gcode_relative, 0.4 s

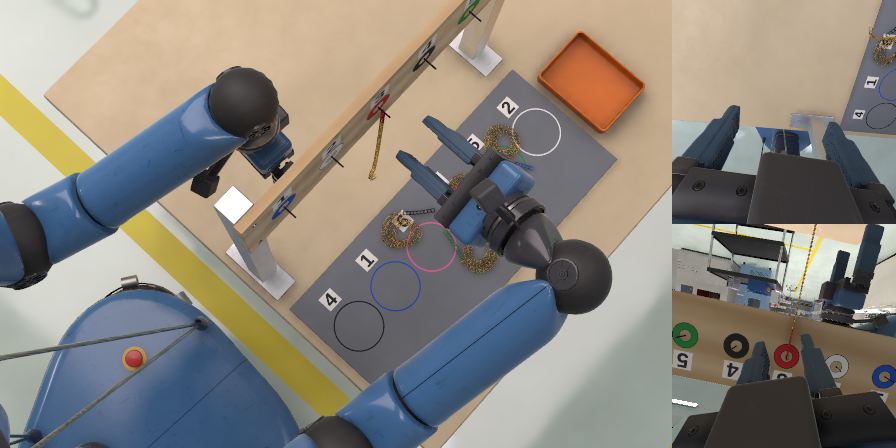R 563 -42 381, 0 95 -32, -92 -13 -38, 37. L 446 119 181, 0 0 -100, 0 -100 0, 94. Camera 290 -190 1480, 13 13 -98, 74 -67 0

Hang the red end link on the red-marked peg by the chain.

T1 G91 G1 X1.5 Y-33.0 Z0.1 A0.0 B0.0 C0.0 S45.3
